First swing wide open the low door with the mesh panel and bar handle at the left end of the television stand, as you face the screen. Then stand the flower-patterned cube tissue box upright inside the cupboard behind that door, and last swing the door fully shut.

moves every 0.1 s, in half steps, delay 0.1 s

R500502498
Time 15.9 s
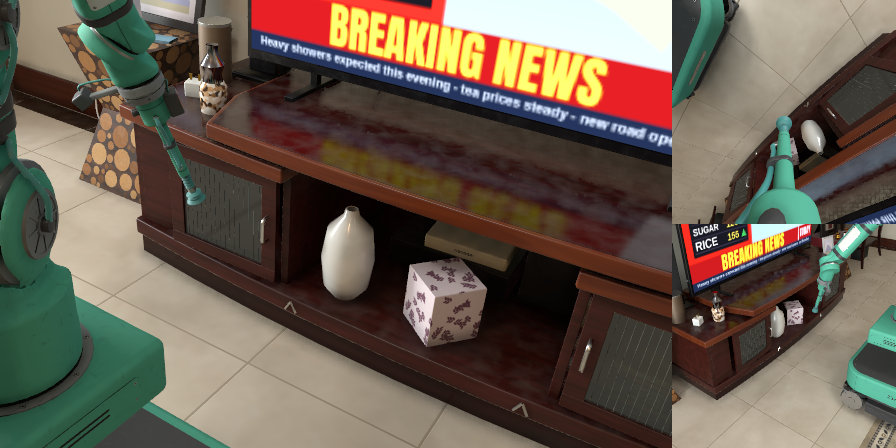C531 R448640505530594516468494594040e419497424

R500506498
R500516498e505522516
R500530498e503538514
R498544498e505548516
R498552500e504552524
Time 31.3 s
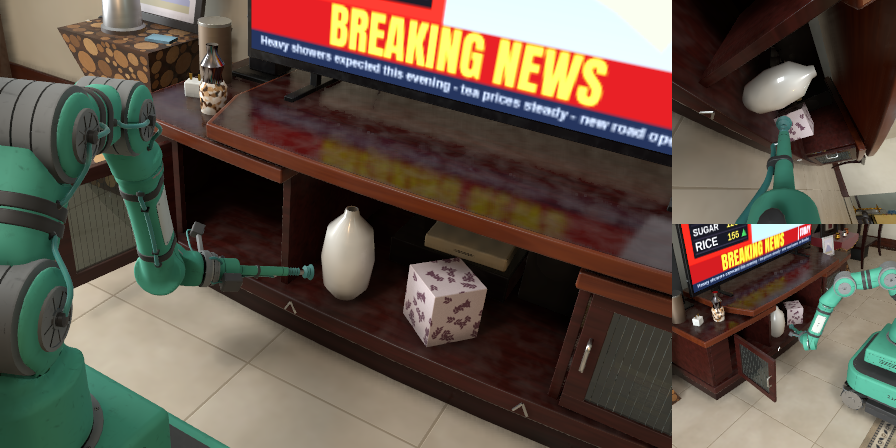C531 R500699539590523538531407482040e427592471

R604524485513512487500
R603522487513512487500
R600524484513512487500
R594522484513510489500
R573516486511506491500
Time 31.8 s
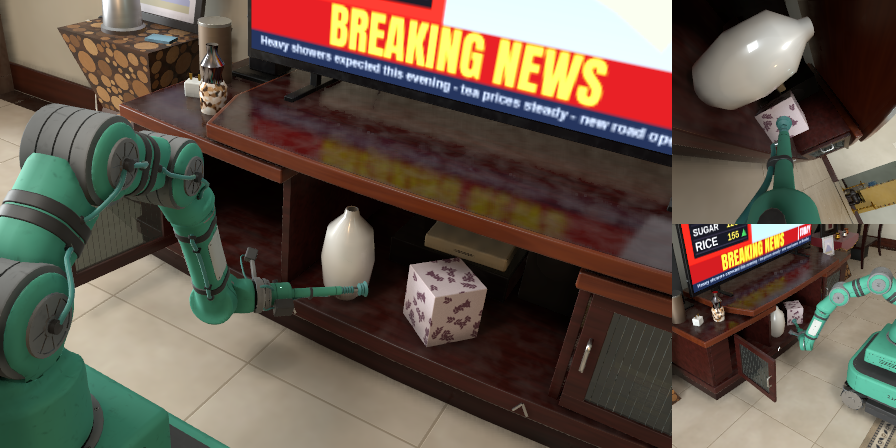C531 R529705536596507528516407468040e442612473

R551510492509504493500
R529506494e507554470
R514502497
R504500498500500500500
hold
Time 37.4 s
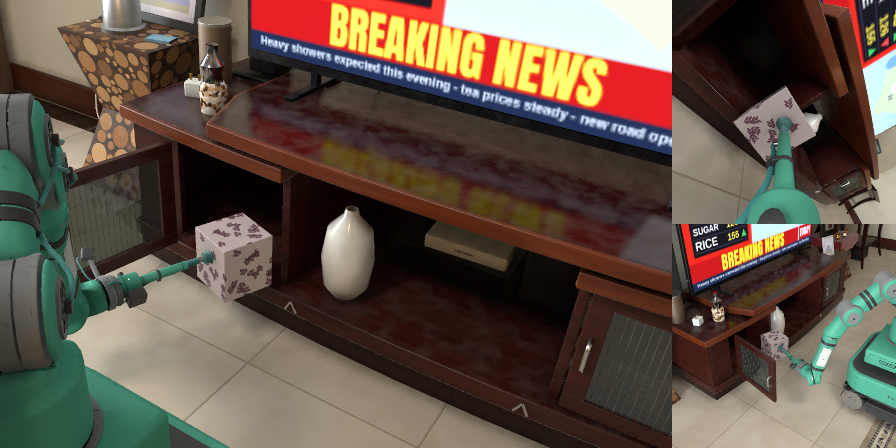C531 R442700555576500565525408469000e395612467

R505498603500478500500
R521498602500480500500
R534500601500482500500
R540502600500482500500
R544504596500482500500
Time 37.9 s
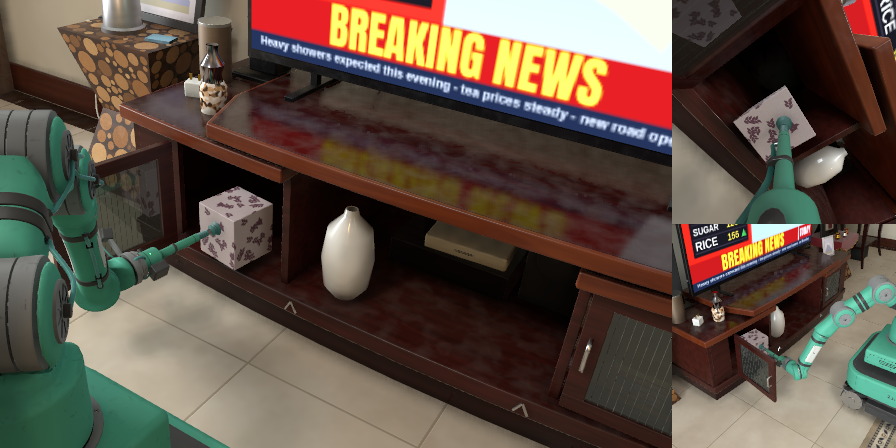C531 R444700584564499577530408474000e403618474

R547506590500482500500
R540508572498486500500
R532508553498488500500
R519516532
R513526515500496502500
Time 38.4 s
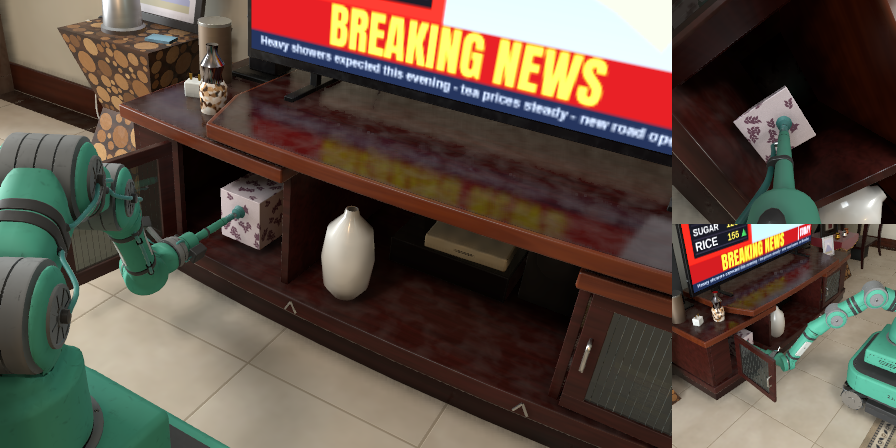C531 R454702606553499585533408479000e414627479

R506524504
R504516500
R500508498e503534488
Re501528488
R500500496
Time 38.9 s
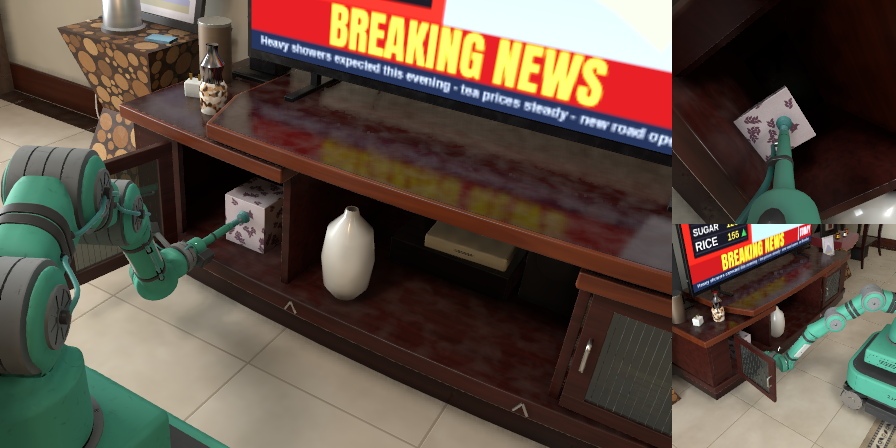C531 R455708608552500586534408480000e416634479

hold
hold
hold
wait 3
R500500496500500500530
hold
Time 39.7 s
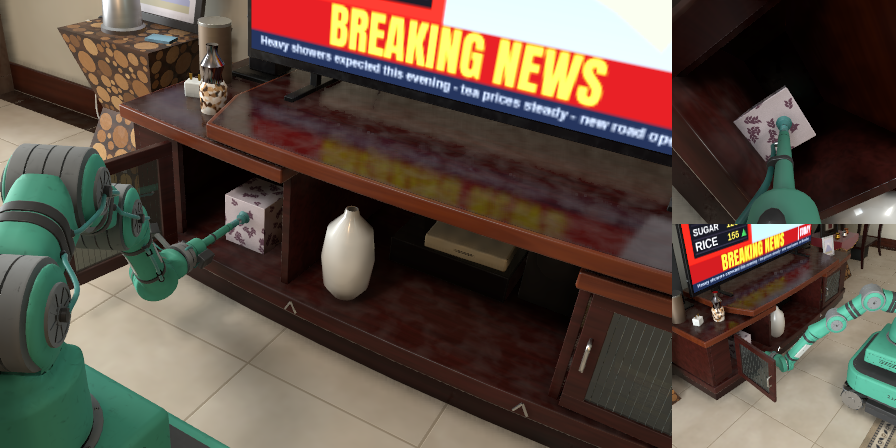C531 R455708608551500586534408480000e416634478

hold
hold
hold
hold
hold
hold
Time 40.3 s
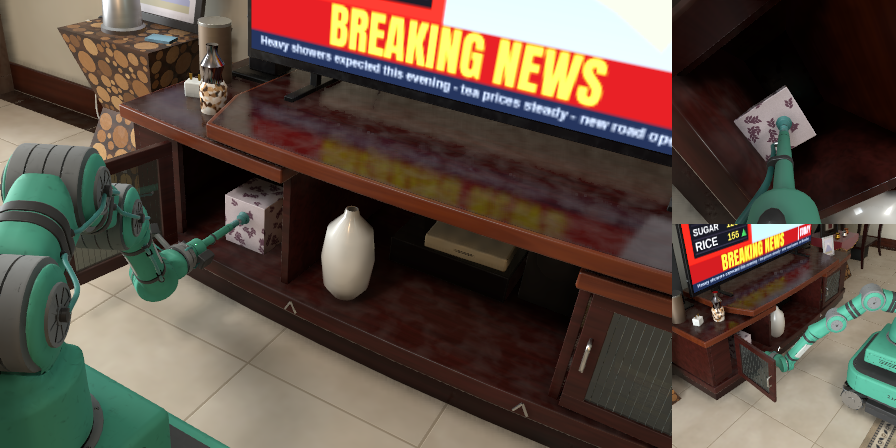C531 R455708608551500586534408480040e416634478

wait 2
R493498487
R486498473
R475494458500500502500
R467488445498500504500
R463482439496502506500
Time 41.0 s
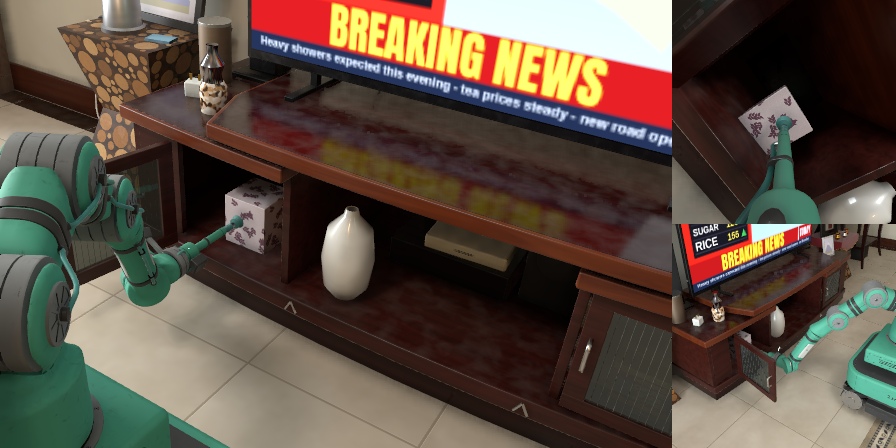C531 R451707601551501586535408481040e414630477

R463478439493502507500
R463474439491502507500
R461472440491502509500
R457468442489502511500
R456466446487502511500
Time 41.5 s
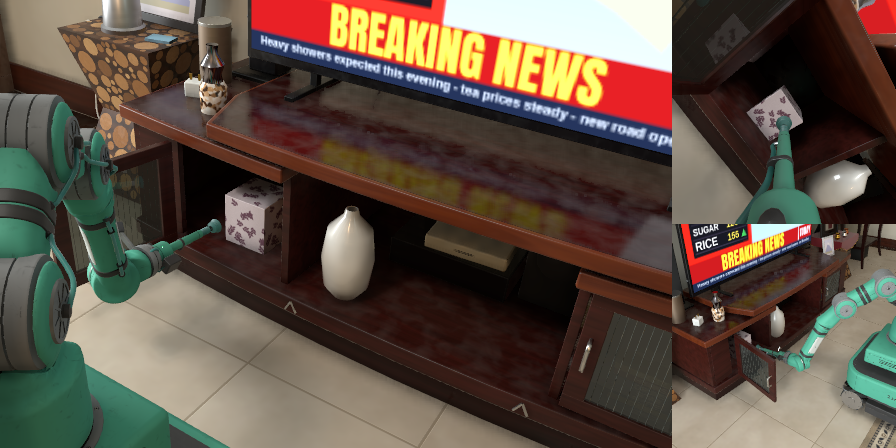C531 R441701584551512585542410488040e408609471

R452460452487502513500
R446456455485502515500
R443450459483502517500
R437442465478504520500
R428434470476504522500
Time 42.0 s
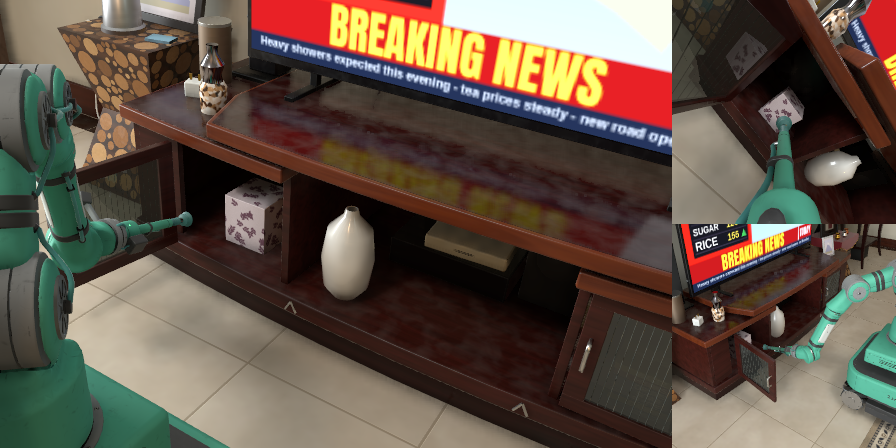C531 R426689572548531582554416500040e401584462

R420428473474502524500
R420428475472502526500
R421428479472502526500
R425432480474502526500
R431440482476502524500
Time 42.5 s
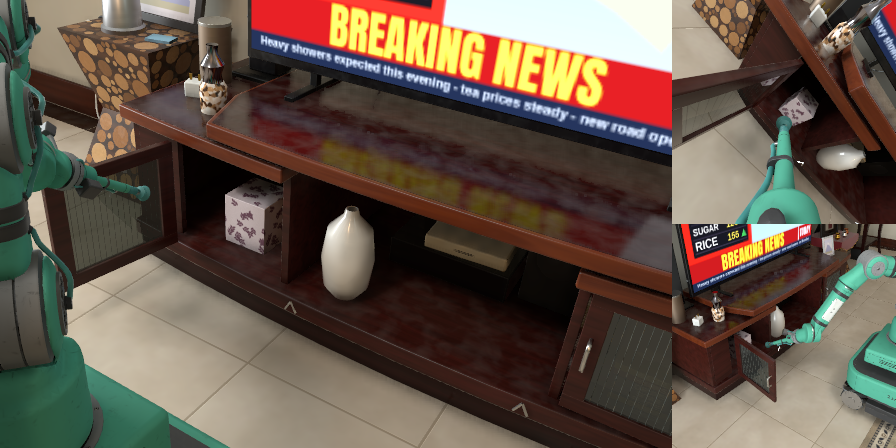C531 R406670565540558571571431517040e396555449

R437444485478500520500
R441448487480500518500
R436452495483502517500
R431458504483502517500
R426472524487500511500
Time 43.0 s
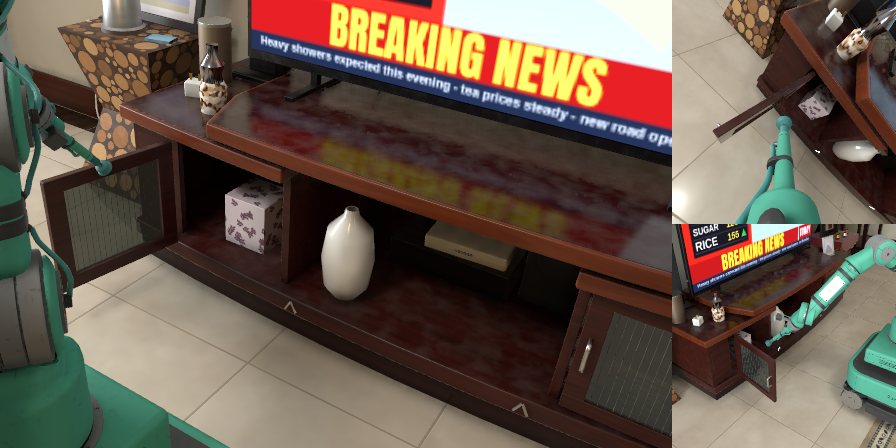C531 R389655562529576558581448527040e395540444

R420484547494500505500
R429504552
R444516545
R468538527502498502500
R487560511
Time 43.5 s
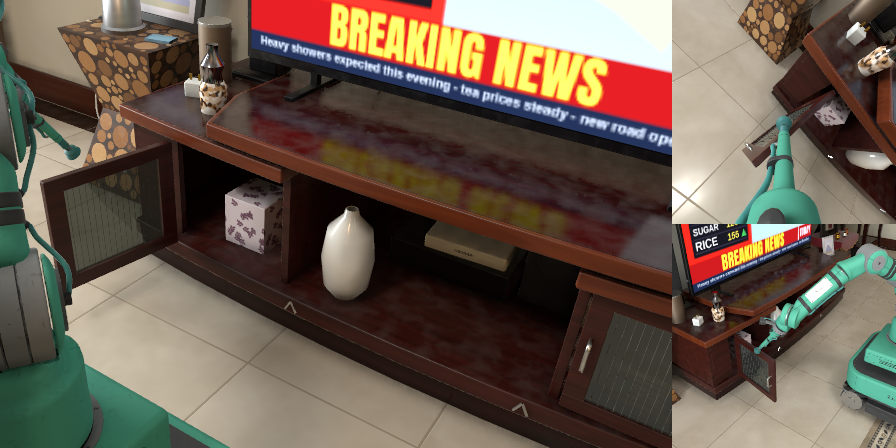C531 R370655573526580554583453529040e387546453

R502564496
R511548487502500500500
R527526470502502500500
R542510451502504500500
R560502435502506500500
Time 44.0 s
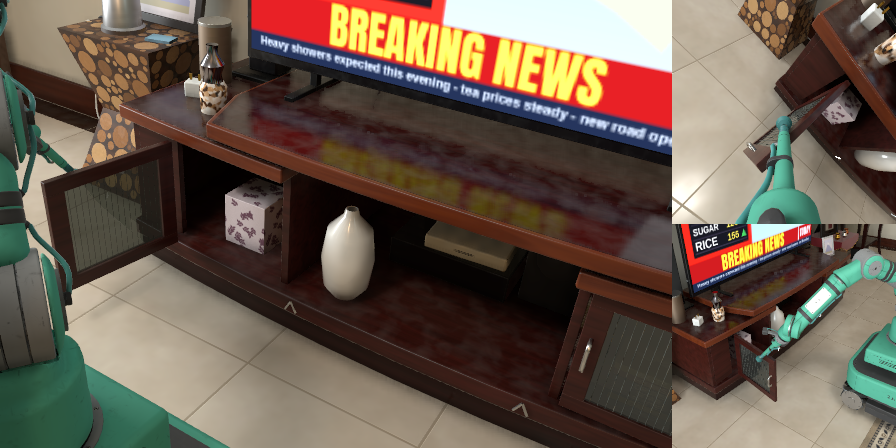C531 R374667570526579555584453528040e386551456

R573500426502508498500
R582500429502512498500
R588500435500516498500
R595502444500518498500
R600500454502518498500
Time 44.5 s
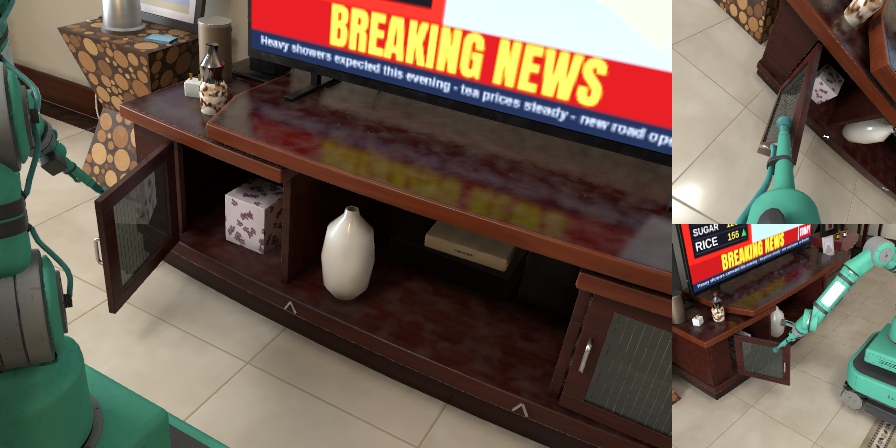C531 R395667552532578554586452519040e394541445

R605500467502520498500
R607500475500520498500
R607500487500520496500
R609500495500520496500
R608502505502520498500
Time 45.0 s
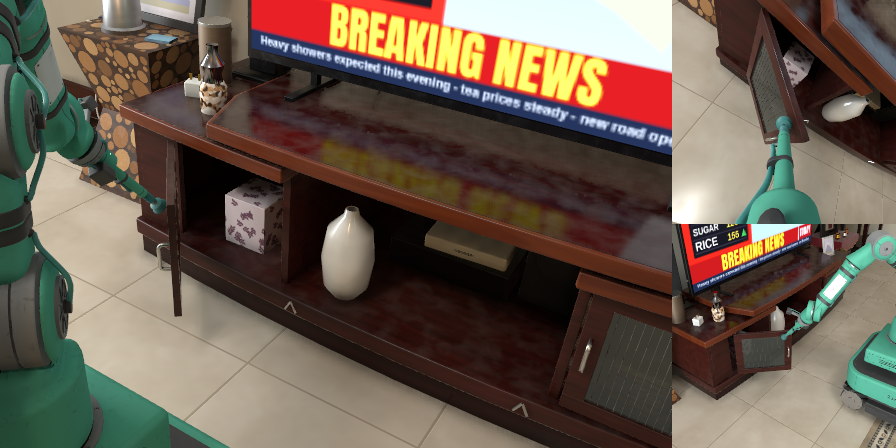C531 R424667545542577548587451503040e404538442

R605500515502520498500
R596500524502518496500
R588500530502514496500
R577502535502512496500
R567504538502510498500
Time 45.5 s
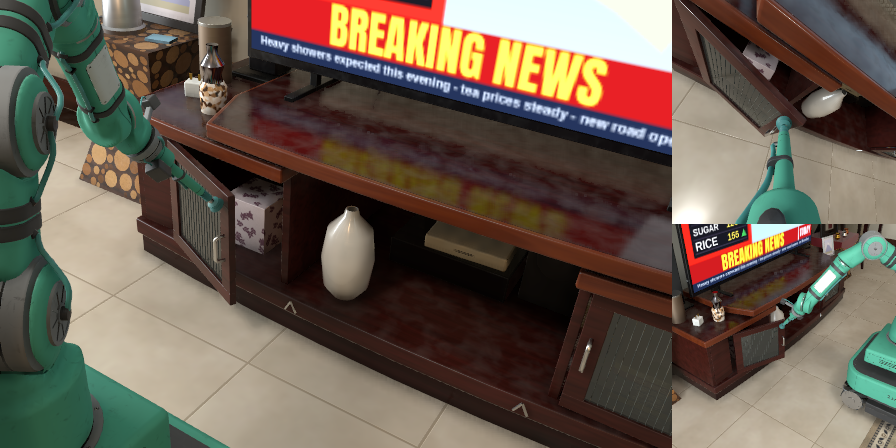C531 R451667551550576542586450488040e414540448

R557506537502506498500
R549504538502506498500
R541504536
R535504535502502498500
R528504530502502498500
